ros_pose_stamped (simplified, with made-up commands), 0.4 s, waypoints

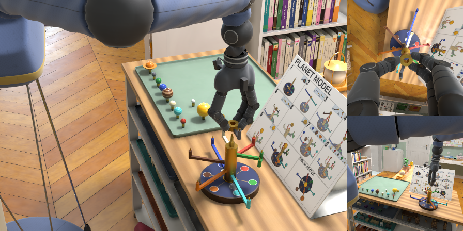R 655 -430 214, 1 2 -100, 95 31 1, 20, tips 0 -22 176, 15 23 178, -15 19 177. Base. Camera 273 -1669 1047, 15 83 -53, 98 -18 -1
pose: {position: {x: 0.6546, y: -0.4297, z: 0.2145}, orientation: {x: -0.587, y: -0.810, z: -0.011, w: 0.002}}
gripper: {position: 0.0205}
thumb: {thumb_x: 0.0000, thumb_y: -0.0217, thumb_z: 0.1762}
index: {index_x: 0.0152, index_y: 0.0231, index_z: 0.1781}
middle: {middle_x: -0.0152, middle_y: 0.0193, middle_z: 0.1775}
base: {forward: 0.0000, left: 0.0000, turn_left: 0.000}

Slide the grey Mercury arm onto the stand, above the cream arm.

pose: {position: {x: 0.6549, y: -0.4297, z: 0.2082}, orientation: {x: -0.588, y: -0.809, z: -0.011, w: 0.001}}
gripper: {position: 0.0056}
thumb: {thumb_x: 0.0000, thumb_y: -0.0021, thumb_z: 0.1682}
index: {index_x: 0.0152, index_y: 0.0033, index_z: 0.1703}
middle: {middle_x: -0.0152, middle_y: 0.0075, middle_z: 0.1728}
